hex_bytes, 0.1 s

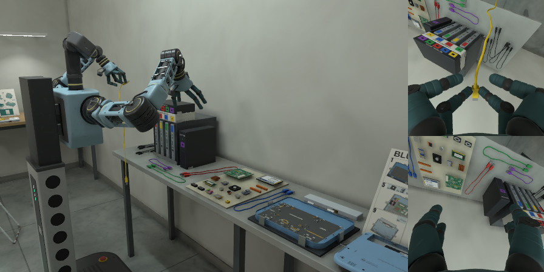R -65 187 1364, 27 85 45, -86 0 52, 112, tips 19 -66 131, 19 66 131, -19 66 131, -19 -66 131. L -473 138 1845, 59 80 9, -69 44 57, 37, tips 19 26 111, 19 -26 111, -19 -13 130, -19 11 130. Base. Camera 1324, 0 24 97, 100 1 0

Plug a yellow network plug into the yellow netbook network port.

8008008008008008000008008008008008008008008008008008008007587636F87E87CF872AC4800800800800800800800800800800800800800800800
